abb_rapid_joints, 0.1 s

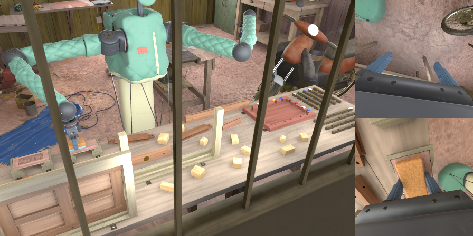R joints 63 94 -79 115 84 -74 -63, 538 -637 74, 0 0 -100, -100 8 0, 54. L joints 87 15 80 124 87 101 41, 245 767 284, 0 0 -100, 0 100 0, 110. Torso joints 670. Base. Camera 1905 -814 1038, -73 43 -54, 51 86 0
T_ROB_R: MoveAbsJ [62.7,93.7,-79.4,114.9,84.4,-73.6,-63.0], vmax, fine, tool0;
T_ROB_R: g_MoveTo 54.0;
T_ROB_L: MoveAbsJ [86.7,14.8,79.8,123.8,86.6,101.2,41.4], vmax, fine, tool0;
T_ROB_L: g_MoveTo 110.0;
Set_torso [669.7];
Set_base [0.0,0.0,0.0];

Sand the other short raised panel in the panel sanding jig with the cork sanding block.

T_ROB_R: MoveAbsJ [61.8,91.1,-78.9,118.1,82.1,-74.4,-57.2], vmax, fine, tool0;
T_ROB_R: g_MoveTo 44.1;
T_ROB_L: MoveAbsJ [86.7,14.7,79.7,123.7,86.5,101.2,41.5], vmax, fine, tool0;
Set_base [-0.1,-0.3,-0.1];
